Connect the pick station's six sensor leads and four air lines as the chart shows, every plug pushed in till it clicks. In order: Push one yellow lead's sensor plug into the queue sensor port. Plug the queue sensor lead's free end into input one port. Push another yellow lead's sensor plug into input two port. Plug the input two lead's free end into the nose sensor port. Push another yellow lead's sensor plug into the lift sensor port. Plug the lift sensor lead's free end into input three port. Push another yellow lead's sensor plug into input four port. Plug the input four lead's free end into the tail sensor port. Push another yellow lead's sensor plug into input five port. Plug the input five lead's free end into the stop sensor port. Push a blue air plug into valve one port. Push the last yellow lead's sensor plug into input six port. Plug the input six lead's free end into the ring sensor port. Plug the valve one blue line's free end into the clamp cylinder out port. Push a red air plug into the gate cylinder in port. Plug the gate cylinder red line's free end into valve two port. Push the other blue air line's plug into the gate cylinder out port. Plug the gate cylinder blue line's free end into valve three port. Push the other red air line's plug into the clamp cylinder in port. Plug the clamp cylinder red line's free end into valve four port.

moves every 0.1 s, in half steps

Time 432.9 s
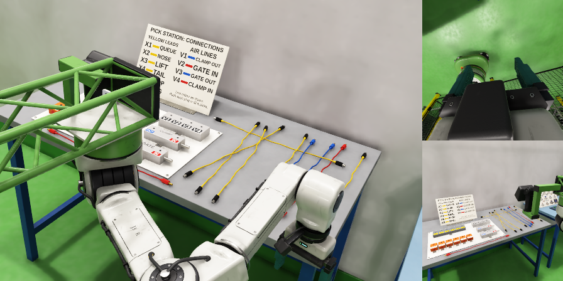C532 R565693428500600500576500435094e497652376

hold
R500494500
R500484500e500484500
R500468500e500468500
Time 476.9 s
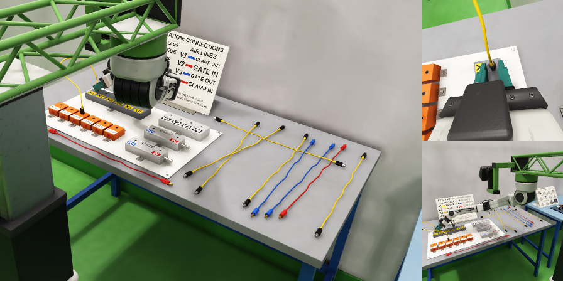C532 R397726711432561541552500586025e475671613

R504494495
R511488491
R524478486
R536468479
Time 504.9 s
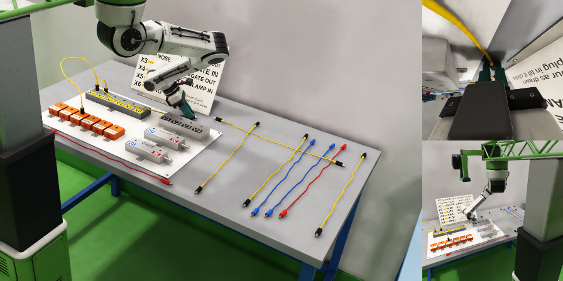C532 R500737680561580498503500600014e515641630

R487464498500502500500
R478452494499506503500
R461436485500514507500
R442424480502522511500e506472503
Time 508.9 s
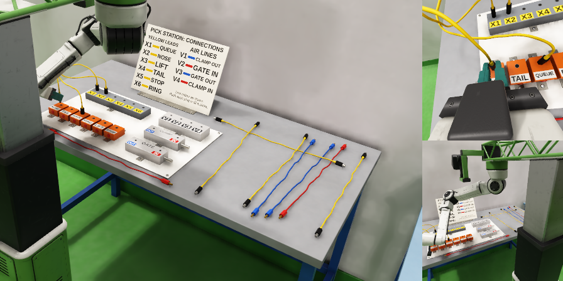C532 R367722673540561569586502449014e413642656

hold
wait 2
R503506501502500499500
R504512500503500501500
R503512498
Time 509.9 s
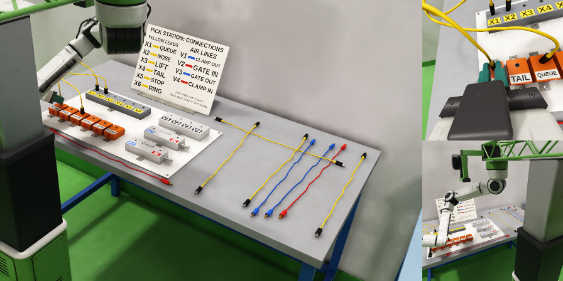C532 R367725673540560569586502449014e413644655

R499508498
hold
hold
hold
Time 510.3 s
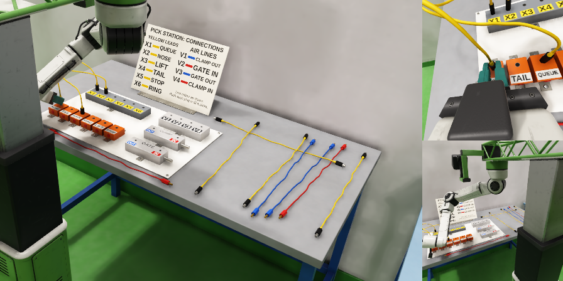C532 R367726673540560570586502449014e413645654

R500510500
R500516500
R500520500
R500526500e494508494
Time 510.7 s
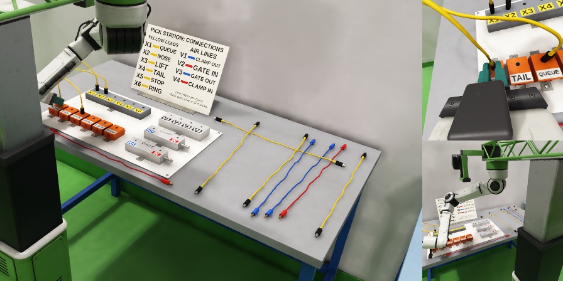C532 R367727673540559570586502449014e412646654

R500522500
hold
R501510497
R501504497
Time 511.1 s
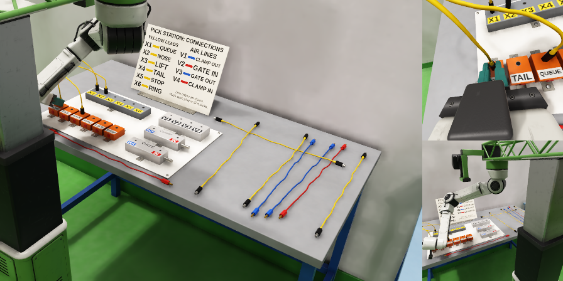C532 R367728673540558570586502449014e411646653

R499500498
R499498498
hold
hold
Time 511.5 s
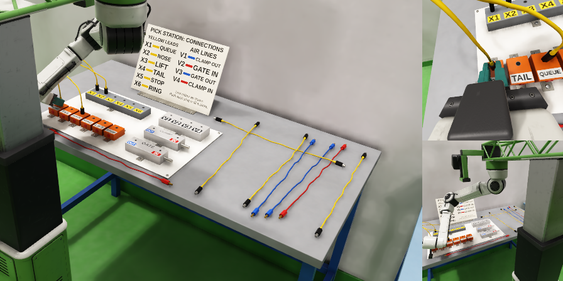C532 R367728673540560569586502449014e412645654

R499498498500500500512
hold
hold
hold
hold
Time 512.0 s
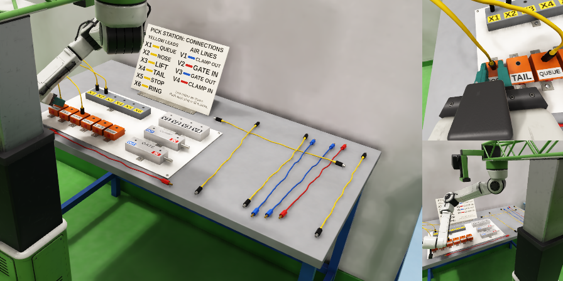C532 R367728672540560569586502449026e412645654

hold
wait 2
R498496497
R495490491
R491478484
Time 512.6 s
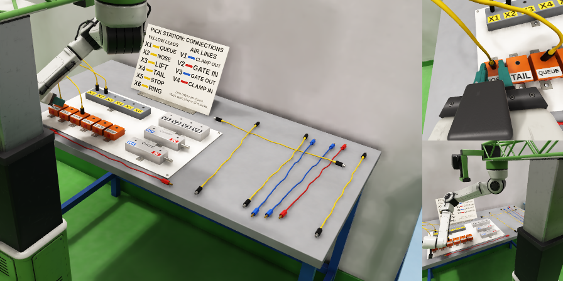C532 R367727672540560569586502449026e412645654

R488464479e490480503
R487446473
R485432470497500502500
R485430467490502506500e508466514
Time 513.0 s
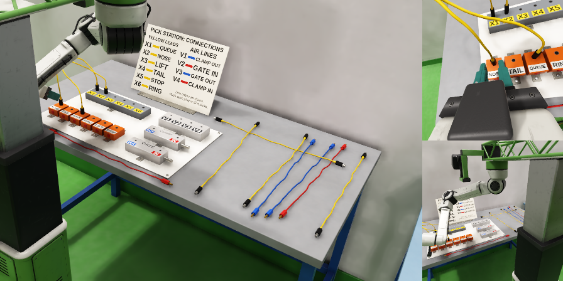C532 R364716666539561569586503449026e411640655

R489436465483504510500e519466517
R492454458471504517500e537478520
R495472456461504525500e554492522
R496490454454506529500e569508520
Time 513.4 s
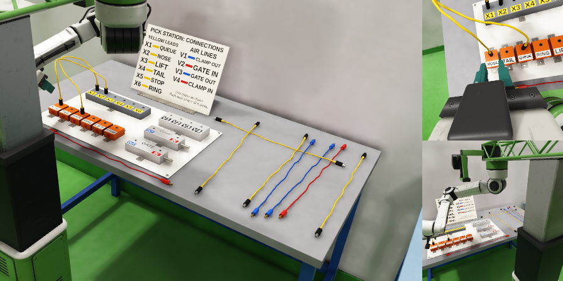C532 R362706658531578554585503447026e419635659

R496502454449506532500e578520515
R497506460454506529500e575526509
R498506469463504524500e563524505
R499506478475502517500
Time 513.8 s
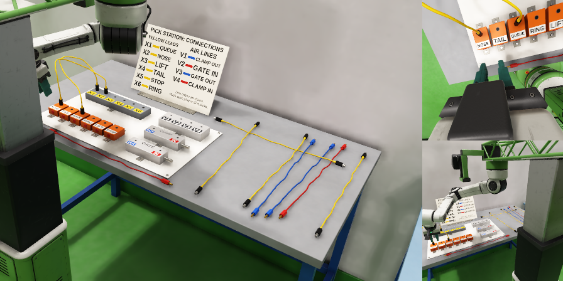C532 R361706649515596525582502443026e434640662

R499502487485502511500
R500502493
R501500497
hold
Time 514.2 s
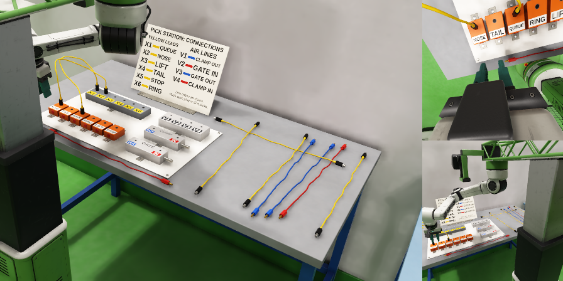C532 R361707647510598519581502442026e437642661

hold
B499499500
B495496500
B488491500
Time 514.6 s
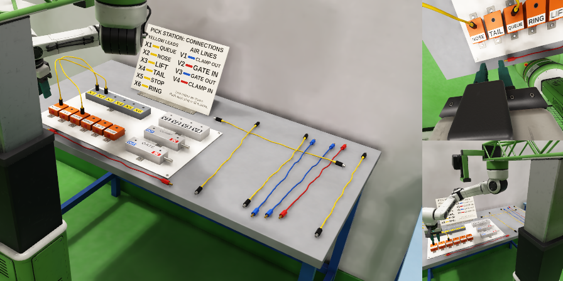C532 R362707646511598519581502442026e437642660

B482485501
B476480501
B471477500
B466473500
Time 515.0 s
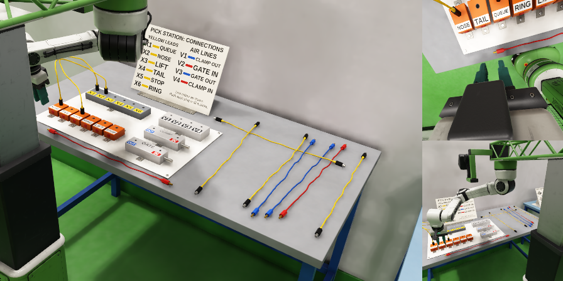C532 R363707631511598519581502442026e439642647

B462469501
B458466501
B455463500
B454462500
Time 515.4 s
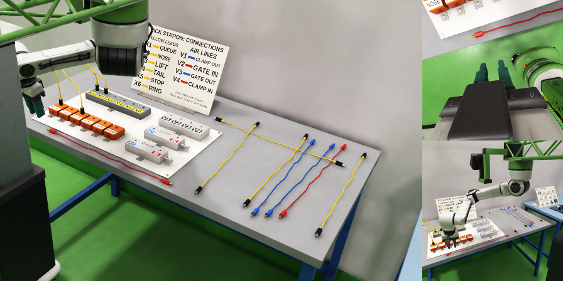C532 R367707607511598519581502442026e442642624

B453462501
B453462501
B454462501
B456463501
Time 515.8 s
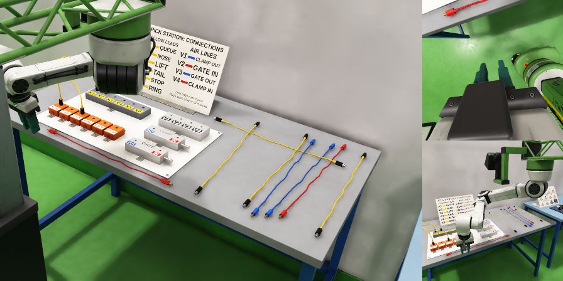C532 R371707580510598519582502442026e446642598

B458466501
B462469500
B466473500
B471477501
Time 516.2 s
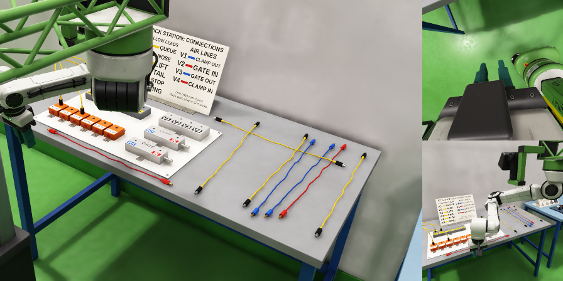C532 R373707560510598519582502442026e449642577

B477481501
B482485500
B489491500
B495496500
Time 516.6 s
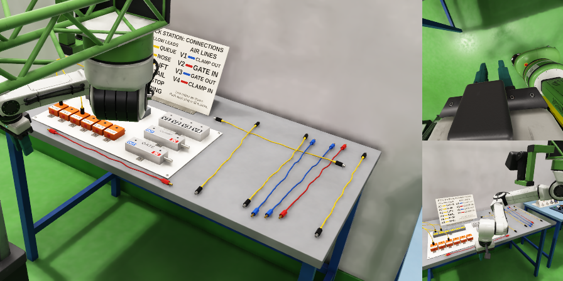C532 R375707551510598519582502443026e450642567

hold
hold
hold
hold
R510500501498500501500
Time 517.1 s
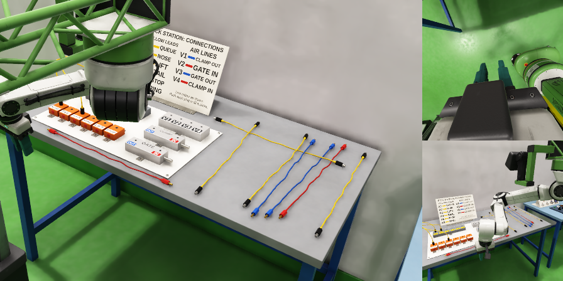C532 R375707551510598519582502442026e450642566

R523502503497500502500
R545506506493498504500
R568508509488498507500
R593512513484498512500e631508491
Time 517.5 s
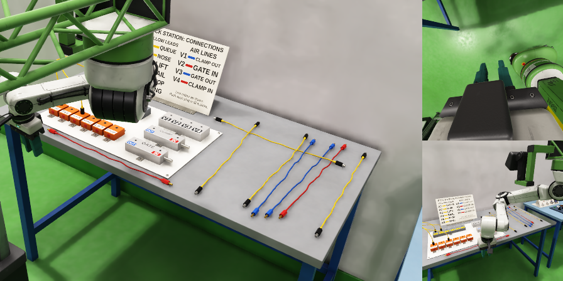C532 R382708552508598515582502443026e463643566

R611514516482498513500e652504478
R622514519479498512500e663500462
R626512517478498513500e662500445
R629510515476498514500e657492431
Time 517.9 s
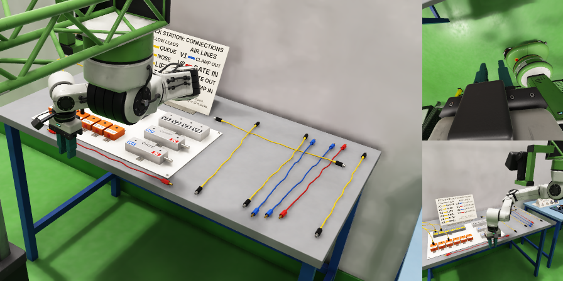C532 R409711557497600499583502444026e496644558

R630510512476496514500e645482422
R630508512476496514500e627478416
R629506510476496514500e610474415
R629506510474496515500
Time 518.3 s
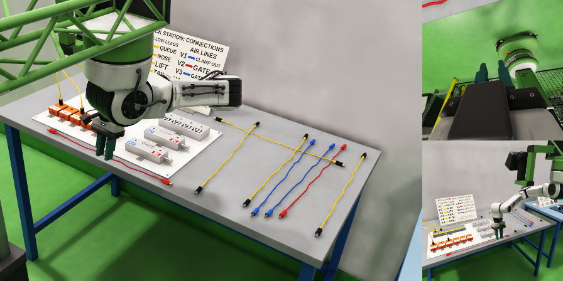C532 R436713559486597482584502446026e524640541

R629506510474496515500
R630506512475496512500
R630506512475496512500
R629508515475496512500
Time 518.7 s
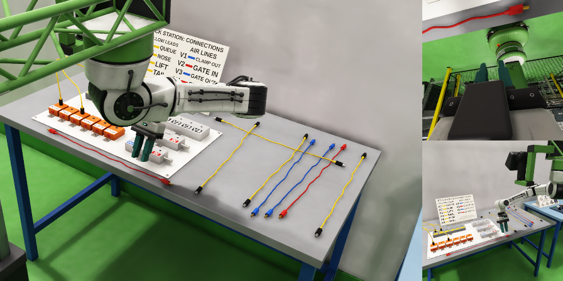C532 R464714562477590464585501448026e537636526

R628510518478494513500
R627512523478494510500
R625514527480494509500e494500510
R621516529482494508500e485504525
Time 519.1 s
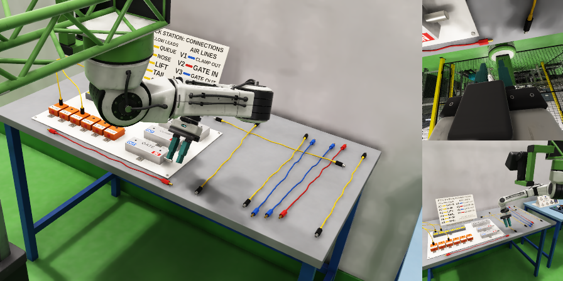C532 R491717566470581449587501451026e539637523

R618516531483494507500e475512536
R601516527485494506500e469516541
R582514522487494505500
R556512513491496501500
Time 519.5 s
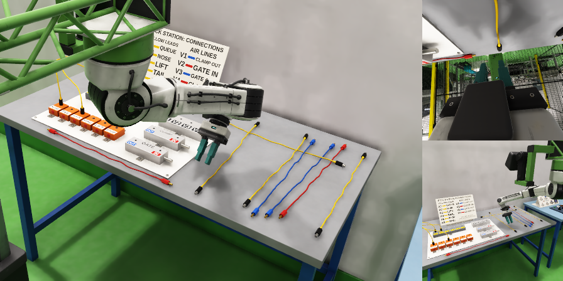C532 R513720572467572439588501453026e533640530

R536508507495498499500
R515506503497498499500
hold
hold
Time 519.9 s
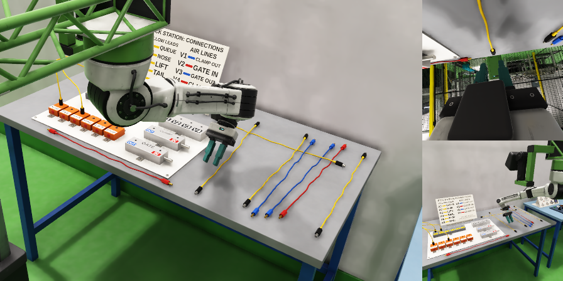C532 R518721573467570437589501454026e530641533

R500500500
hold
hold
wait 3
R501498497
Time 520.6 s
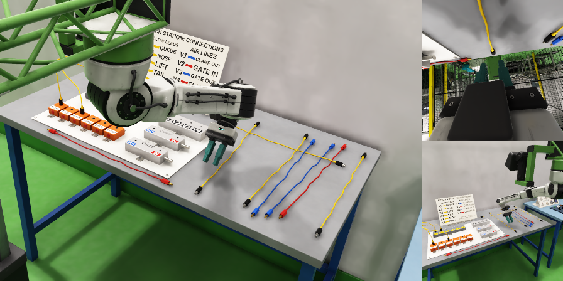C532 R518721573468571437589500454026e530641533

hold
R501500497
hold
hold
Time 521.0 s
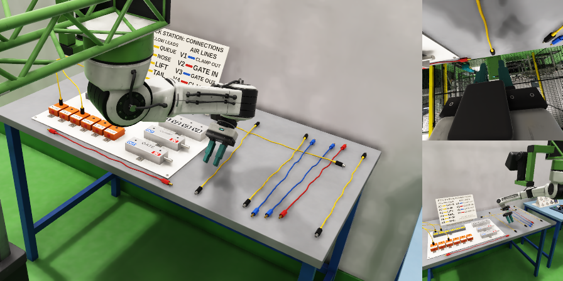C532 R518721572468571437589500454026e531641533

R496504493
R492512482
R484524465
R476534451e522512462
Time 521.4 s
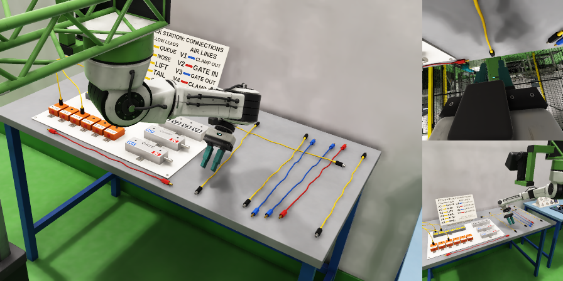C532 R516725567468571437589500454026e533643529

R470542445500498500500e519516461
R472544449e514520464
R480542461e506520475
R489534474e502518483
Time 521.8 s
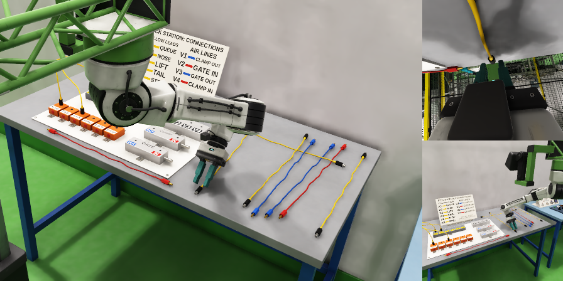C532 R511734558468571437589500455026e536646522

R496522489
R498512497
R500504500
hold
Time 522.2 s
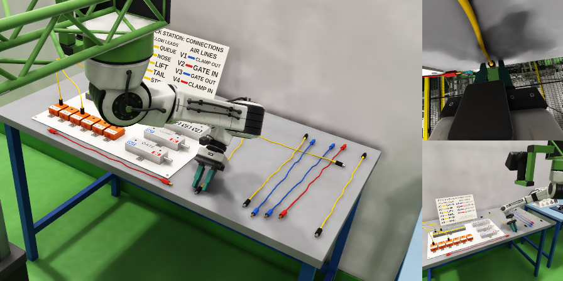C532 R510737557468571437589500455026e535649522

R500500500
hold
R500500500500500500474
hold
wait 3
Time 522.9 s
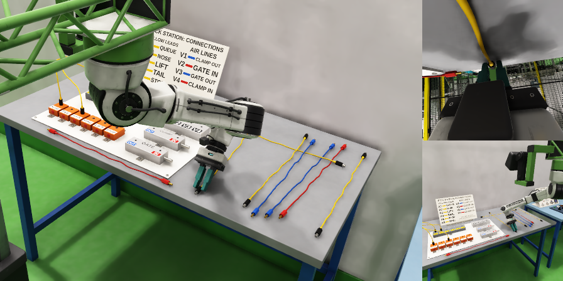C532 R510737557468571437589500455015e535649522

hold
hold
hold
R500492500
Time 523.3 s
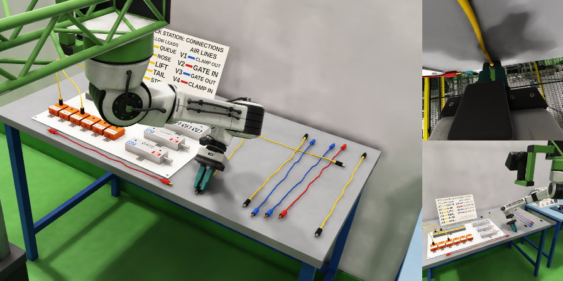C532 R510737557468571437589500455014e535649522

R499482503502500499500
R499468510503500498500
R495456519507500496500
R484444537517502493500
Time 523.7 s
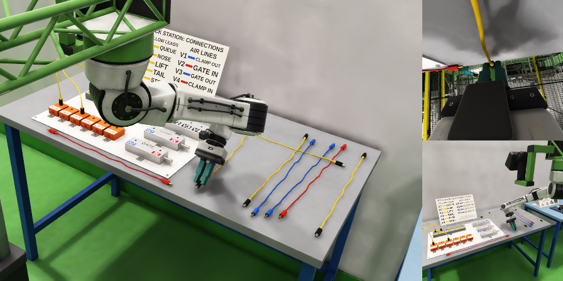C532 R510731559470573439589500455014e537645521

R474434555527502487500e521444497
R470428571539498480500e521434500
R471424582549496476500e519434496
R478416585557492474500e518432492
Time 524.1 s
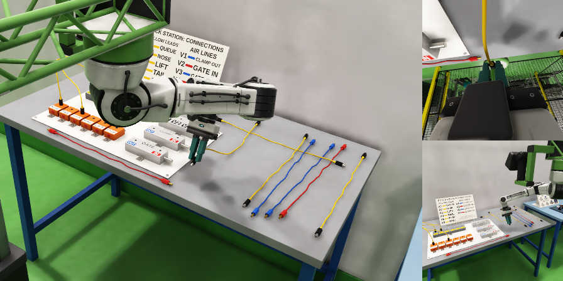C532 R504716573481590461590499456014e541632520

R486406587561488474500e518430487
R494400585562484475500
R499394582563482477500
R504392581564482479500
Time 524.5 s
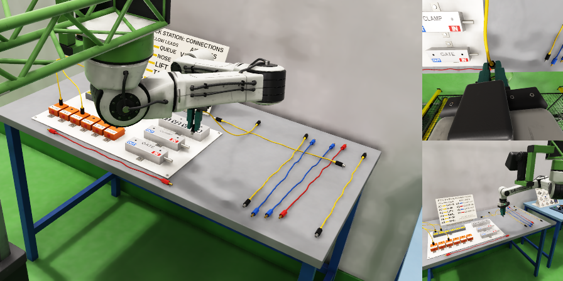C532 R502695591501600504594500466014e545619517

R504392581566482478500e515468470
R504394581568480481500
R502394582567480484500
R498402580562482487500
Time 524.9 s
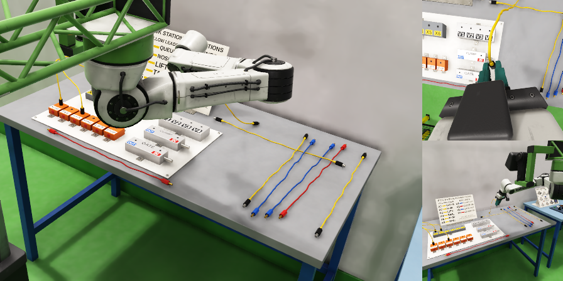C532 R503672609510586551598500480014e548616510

R488418574558484489500e503536489
R471446566547486493500
R452478556535488496500
R427518545520492498500
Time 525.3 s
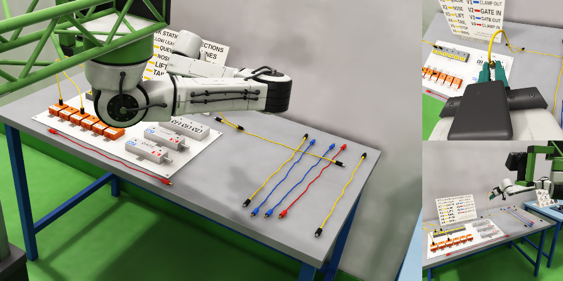C532 R496659623508563577600500490014e547624512

R409548535506496499500e460556567
R396564528497496499500e449548579
R392570526496496500500e439546582
R390574525494498501500e434548578
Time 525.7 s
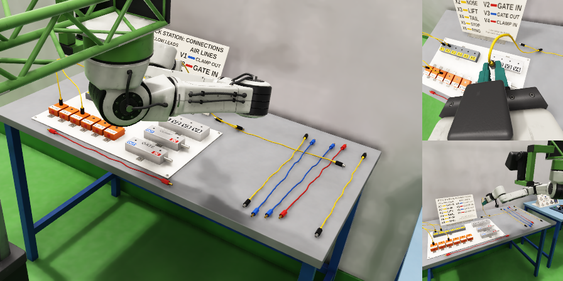C532 R478670629505562579600500493014e536635527

R389572523493498500500e430546574
R389572523493496500500e423542570
R390572522493496500500e417538567
R391570524494498501500e413538560
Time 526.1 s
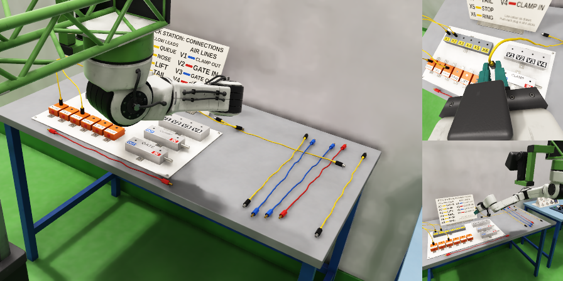C532 R452687635504566575600499496014e520644543

R389570523494498501500e408538553
R393572523494496501500e405534548
R398572523494496501500e406532541
R413572518496496500500e415532529
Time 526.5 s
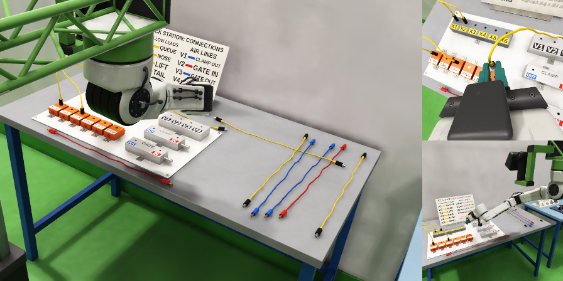C532 R429703640502570572600500498014e500652553

R431570513496498500500e427532517
R455564510e446528506
R474558506e462526499
R489546502e479520496
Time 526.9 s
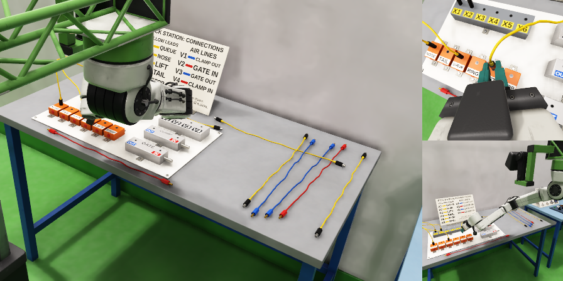C532 R418717642501571570600500498014e487658555

R497534499
R500518500
R500508500
hold
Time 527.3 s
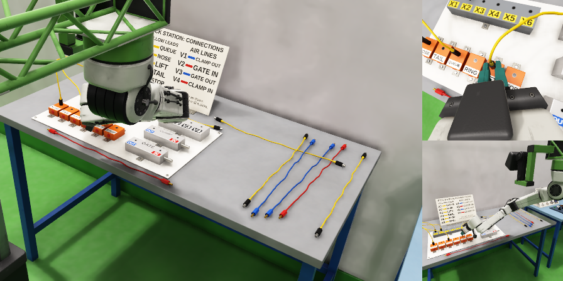C532 R417722642501571570600500498014e485660555

hold
hold
hold
hold
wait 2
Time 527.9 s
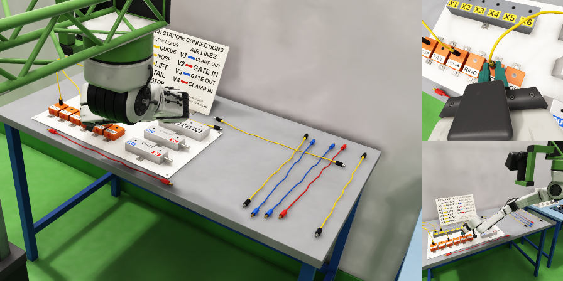C532 R418722642501571570600500498014e485660555

hold
R500504500
R498510501
R497512499
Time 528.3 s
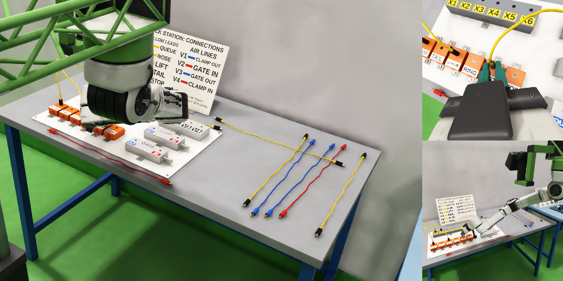C532 R417724642501571570600500498014e485661555

R497508499
R500508500
R500508500
R499508498
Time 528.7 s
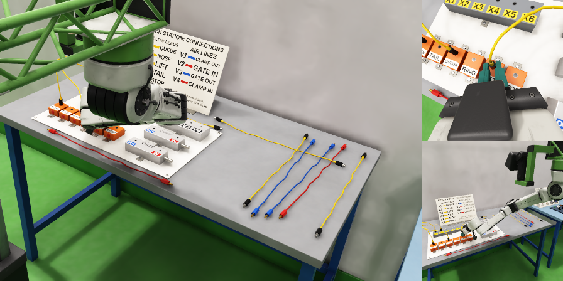C532 R417725642501571570600500498014e484662554

R499508498
hold
hold
hold
